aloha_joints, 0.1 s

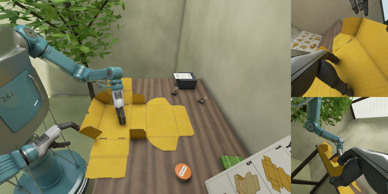R joints -8 47 -23 135 70 -18 -39, 354 -87 68, 37 56 -74, 42 62 67, 53, tips 15 13 125, 21 80 126, 4 81 126. L joints 43 19 -31 92 55 -79 -37, 525 89 16, 2 -2 -100, -34 94 -3, 92, tips 15 7 124, 21 -101 125, 4 -100 126. Torso joints 245. Base. Camera 662 -465 562, 0 80 -60, 100 1 1
[0.754, 0.326, -0.533, 1.599, 0.967, -1.383, -0.640, 0.96, 0.015, 0.007, 0.124, 0.021, -0.101, 0.125, 0.004, -0.100, 0.126, -0.138, 0.820, -0.396, 2.348, 1.224, -0.323, -0.687, 0.55, 0.015, 0.013, 0.125, 0.021, 0.080, 0.126, 0.004, 0.081, 0.126, 0.245, 0.000, 0.000, 0.000]

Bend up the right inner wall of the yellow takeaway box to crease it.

[0.745, 0.324, -0.545, 1.569, 0.959, -1.380, -0.654, 0.81, 0.015, -0.002, 0.126, 0.021, -0.101, 0.125, 0.005, -0.090, 0.128, -0.068, 0.949, -0.456, 2.288, 1.623, -0.247, -1.004, 0.54, 0.015, 0.013, 0.125, 0.021, 0.081, 0.126, 0.004, 0.080, 0.126, 0.244, 0.000, 0.000, 0.000]
